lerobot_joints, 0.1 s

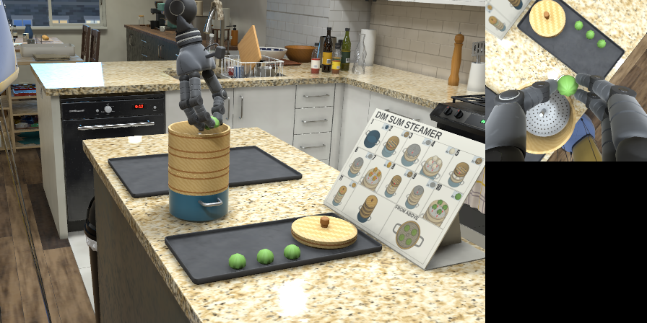R joints 116 49 -124 125 -78 -12 -65, 683 -357 273, 25 -23 -94, -68 -74 0, 28, tips 0 -26 177, 15 25 178, -15 25 178. Torso joints 918. Base. Camera 501 -1705 583, 18 94 -29, 98 -18 3
{"j1.pos": 116.2, "j2.pos": 48.6, "j3.pos": -124.1, "j4.pos": 124.9, "j5.pos": -77.8, "j6.pos": -12.3, "j7.pos": -64.6, "grip.pos": 19, "thumb_x.pos": 0.0, "thumb_y.pos": -25.7, "thumb_z.pos": 176.6, "index_x.pos": 15.2, "index_y.pos": 24.8, "index_z.pos": 178.2, "middle_x.pos": -15.2, "middle_y.pos": 25.4, "middle_z.pos": 178.4, "t1.pos": 917.9, "forward.pos": 0.0, "left.pos": 0.0, "turn_left.pos": 0.0}

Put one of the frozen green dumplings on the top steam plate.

{"j1.pos": 116.4, "j2.pos": 42.0, "j3.pos": -123.1, "j4.pos": 125.3, "j5.pos": -79.2, "j6.pos": -11.7, "j7.pos": -63.2, "grip.pos": 9, "thumb_x.pos": 0.0, "thumb_y.pos": -21.6, "thumb_z.pos": 175.2, "index_x.pos": 15.2, "index_y.pos": 22.5, "index_z.pos": 177.5, "middle_x.pos": -15.2, "middle_y.pos": 21.7, "middle_z.pos": 177.5, "t1.pos": 917.4, "forward.pos": 0.0, "left.pos": 0.0, "turn_left.pos": 0.0}
